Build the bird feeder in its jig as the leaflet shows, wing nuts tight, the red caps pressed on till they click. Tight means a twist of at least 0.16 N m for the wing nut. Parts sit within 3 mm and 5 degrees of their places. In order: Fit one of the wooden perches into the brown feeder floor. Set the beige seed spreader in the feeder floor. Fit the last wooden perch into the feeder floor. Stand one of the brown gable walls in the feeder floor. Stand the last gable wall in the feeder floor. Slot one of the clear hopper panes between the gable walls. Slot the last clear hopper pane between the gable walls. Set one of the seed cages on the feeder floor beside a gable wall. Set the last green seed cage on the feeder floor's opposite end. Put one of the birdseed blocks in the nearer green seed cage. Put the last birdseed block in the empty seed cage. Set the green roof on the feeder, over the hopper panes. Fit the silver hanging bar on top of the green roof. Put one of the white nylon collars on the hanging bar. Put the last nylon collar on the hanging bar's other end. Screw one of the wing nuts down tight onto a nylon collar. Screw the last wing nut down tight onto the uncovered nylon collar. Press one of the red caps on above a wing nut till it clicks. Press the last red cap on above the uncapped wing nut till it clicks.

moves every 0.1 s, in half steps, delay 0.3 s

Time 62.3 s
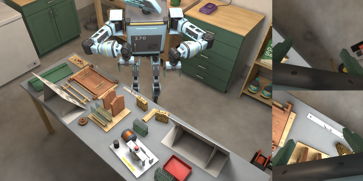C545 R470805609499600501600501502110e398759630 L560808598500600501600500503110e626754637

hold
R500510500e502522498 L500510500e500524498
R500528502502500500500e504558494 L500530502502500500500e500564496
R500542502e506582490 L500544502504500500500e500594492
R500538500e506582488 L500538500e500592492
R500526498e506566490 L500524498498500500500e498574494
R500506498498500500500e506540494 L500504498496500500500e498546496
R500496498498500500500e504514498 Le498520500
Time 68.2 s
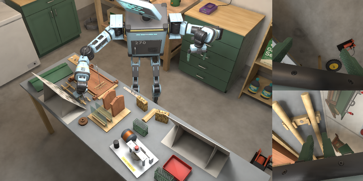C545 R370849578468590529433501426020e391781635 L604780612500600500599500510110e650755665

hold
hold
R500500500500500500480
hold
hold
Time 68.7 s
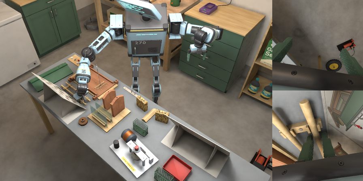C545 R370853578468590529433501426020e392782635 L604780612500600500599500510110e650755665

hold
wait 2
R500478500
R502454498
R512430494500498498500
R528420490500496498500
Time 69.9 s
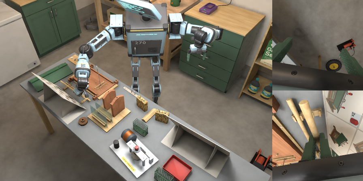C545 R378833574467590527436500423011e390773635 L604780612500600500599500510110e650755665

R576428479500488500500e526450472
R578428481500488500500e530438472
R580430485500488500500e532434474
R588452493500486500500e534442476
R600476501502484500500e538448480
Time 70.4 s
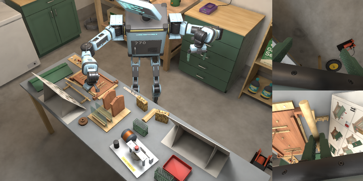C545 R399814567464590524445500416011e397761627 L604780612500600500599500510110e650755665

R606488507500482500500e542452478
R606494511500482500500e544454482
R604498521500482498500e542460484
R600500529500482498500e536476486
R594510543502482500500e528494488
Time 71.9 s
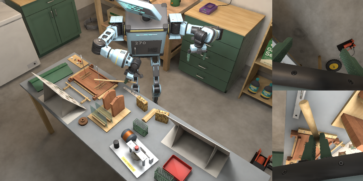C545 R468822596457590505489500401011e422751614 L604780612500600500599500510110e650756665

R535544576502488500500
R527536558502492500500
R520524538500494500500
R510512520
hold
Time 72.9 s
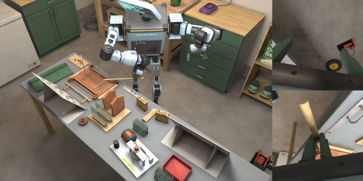C545 R481837621457590499503500400011e434759611 L604780612500600500599500510110e650756665

B507502466
B509502455
B511503445
B513503438
B514503431
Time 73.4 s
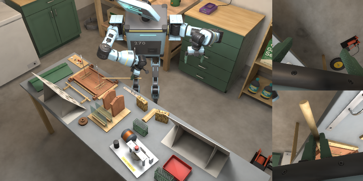C545 R473837621457590503493500400011e425759617 L594780600500600500600500500110e645756648

B515503427
B516504424
B516504423
B515503424
B515503428
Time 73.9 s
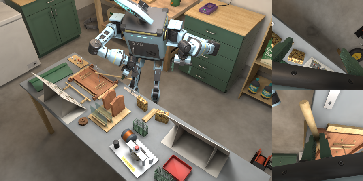C545 R453837626460590514467500406011e405759634 L564780574500600500597500474110e626756607

B514503433
B512503439
B511503447
B509502456
B507501467
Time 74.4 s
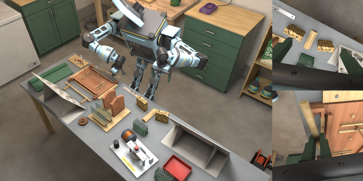C545 R433837637466590525441500419011e390759656 L524780555500600500585500448110e596756572

B504501478
B502501490
hold
hold
hold
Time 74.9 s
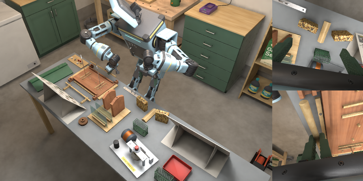C545 R427837642468590528434500425011e386759667 L511780552500600500580500440110e581756560

hold
hold
hold
R498516500
R498532500
R498534500500502500500
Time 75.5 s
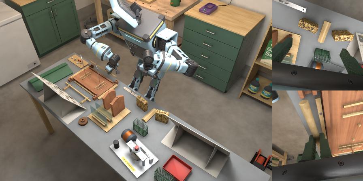C545 R427837642468590528434500425011e386759667 L511780552500600500580500440110e581756560

R498526500
R498516500
hold
hold
hold
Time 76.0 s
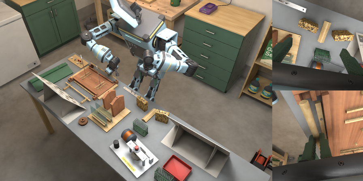C545 R427844642468590529433500425011e386764666 L511780552500600500580500440110e581756560

R502510500
R502520500502500502500
R500520500
R500514500
R500512500
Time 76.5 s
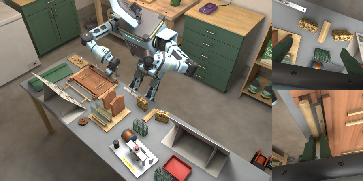C545 R427846641468590529433500425011e387765666 L511780552500600500580500440110e581756560

R500512500
R500514500
R500514500
R500508500
hold
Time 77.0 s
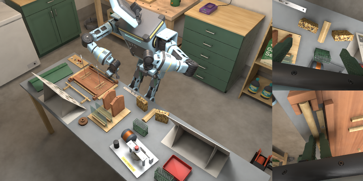C545 R427850641467590529434500425011e388768665 L511780552500600500580500440110e581756560

hold
R500502500500500500510
R500502500500500500508
R500500500
hold
hold
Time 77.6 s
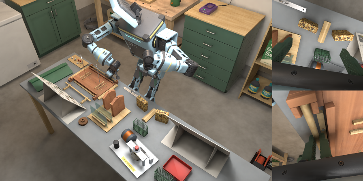C545 R427852641468590529433500425019e388769665 L511780552500600500580500440110e581756560

hold
R500478500 L498526490500502500460
R500454500 L496556478500502500460
R498430502500504500500 L494580468500502500460
R492416504498510500500 L492592462500504500471
R482414510496520498500e474442534 L492598460500504500500
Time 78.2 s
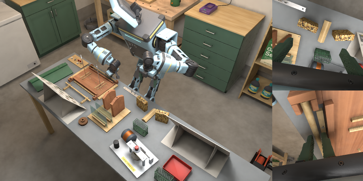C545 R427847641467590529434500425019e387766666 L511786550500600500579500439093e582758560

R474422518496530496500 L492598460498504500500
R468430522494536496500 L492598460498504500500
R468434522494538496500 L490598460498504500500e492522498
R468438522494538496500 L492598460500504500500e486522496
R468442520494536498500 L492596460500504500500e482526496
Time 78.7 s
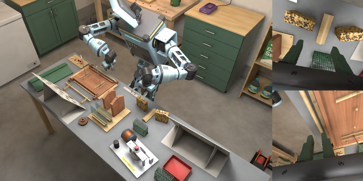C545 R422825645476592531419499441019e379752676 L508812539500600500577500437064e581765560

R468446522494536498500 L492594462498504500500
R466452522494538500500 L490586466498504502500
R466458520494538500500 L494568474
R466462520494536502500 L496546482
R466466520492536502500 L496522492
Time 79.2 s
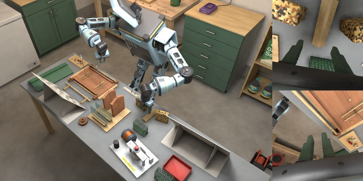C545 R413809651489594531404498473019e373744694 L506838528500600500575500434064e576773559

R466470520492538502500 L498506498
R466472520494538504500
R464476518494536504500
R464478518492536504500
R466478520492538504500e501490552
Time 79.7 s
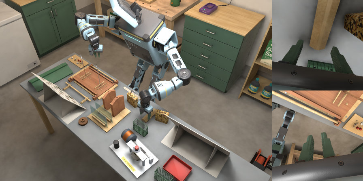C545 R403800656498596526401495509019e370742710 L506844526500600500575500434064e574775559

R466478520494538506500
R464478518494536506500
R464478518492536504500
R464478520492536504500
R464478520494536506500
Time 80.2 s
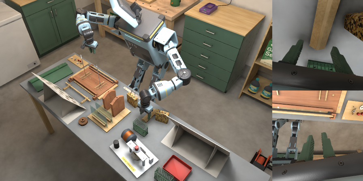C545 R394794661502598520410493544019e370740724 L506844526500600500575500434064e574775558

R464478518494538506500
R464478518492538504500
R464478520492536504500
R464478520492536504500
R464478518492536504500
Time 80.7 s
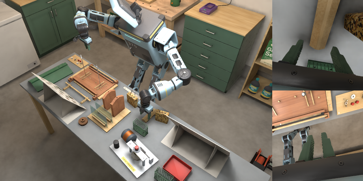C545 R384788666503599511432494573019e371742736 L506844526500600500575500434064e574775558

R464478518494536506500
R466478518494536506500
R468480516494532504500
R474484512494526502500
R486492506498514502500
